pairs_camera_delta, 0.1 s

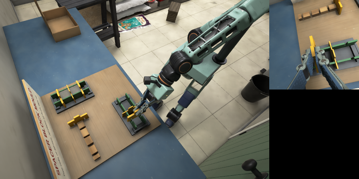R 18 94 698, -54 69 48, -54 -72 43, 8. Camera 798, 5 -54 -84

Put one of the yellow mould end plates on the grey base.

position x=+3 y=+4 z=+11 rotation rx=+0.2 ry=+0.1 rz=-0.1 grip=-8
